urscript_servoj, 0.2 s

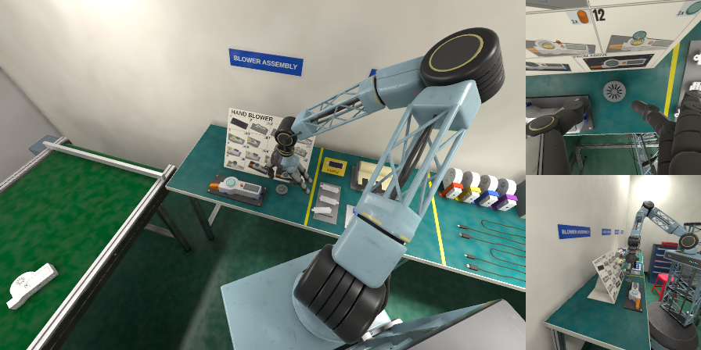R joints 60 53 59 126 108 -46 2, 566 -113 910, 2 0 -100, -69 -73 -1, 71, tips 0 -53 176, 30 119 162, 0 42 178, -30 124 157. Torso joints 569. Camera 11 178 1714, 59 -21 -78, -33 -94 0
servoj([1.0548, 0.9306, 1.0371, 2.1992, 1.8877, -0.8091, 0.0325])
rq_move(136)
set_thumb([0.000, -0.053, 0.176])
set_index([0.030, 0.119, 0.162])
set_middle([0.000, 0.042, 0.178])
set_ring([-0.030, 0.124, 0.157])
set_torso([0.569])

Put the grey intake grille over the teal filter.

servoj([1.0418, 0.9505, 1.0186, 2.1869, 1.8839, -0.8191, 0.0198])
rq_move(147)
set_thumb([0.000, -0.048, 0.176])
set_index([0.030, 0.124, 0.156])
set_middle([0.000, 0.041, 0.178])
